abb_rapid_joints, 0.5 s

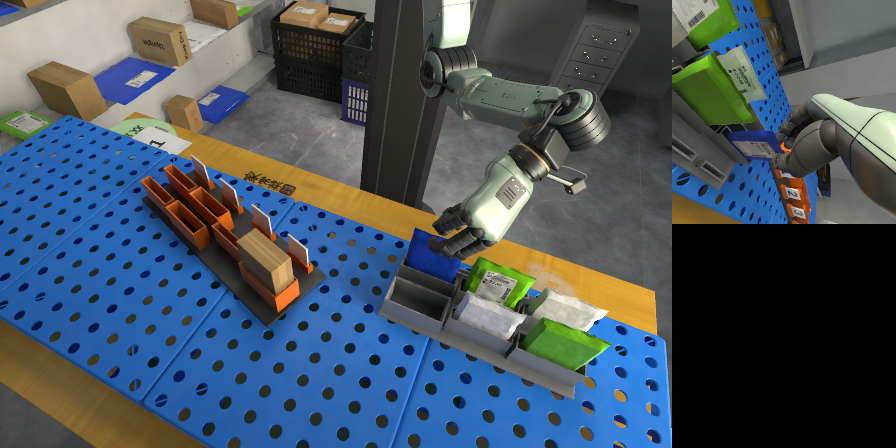R joints -36 20 92 -50 -99 19, 590 161 249, -9 -57 -82, 99 -17 0, 19, tips 19 37 149, 31 75 150, 8 75 150, -13 49 80. Torso joints 730. Camera 1048 94 774, -62 -18 -76, -29 96 1
MoveAbsJ [-35.9,19.6,92.5,-49.5,-99.0,19.3], vmax, fine, tool0;
g_MoveTo 18.8;
Set_thumb [19.4,37.4,148.8];
Set_index [31.0,75.2,149.9];
Set_middle [8.2,75.5,149.8];
Set_ring [-13.3,48.6,79.9];
Set_torso [730.0];

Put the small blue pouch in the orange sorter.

MoveAbsJ [-35.8,19.1,91.0,-48.9,-97.8,20.7], vmax, fine, tool0;
g_MoveTo 5.8;
Set_thumb [19.8,44.7,148.5];
Set_index [30.8,67.9,149.8];
Set_middle [8.2,68.0,149.6];
Set_ring [-13.3,47.6,79.9];
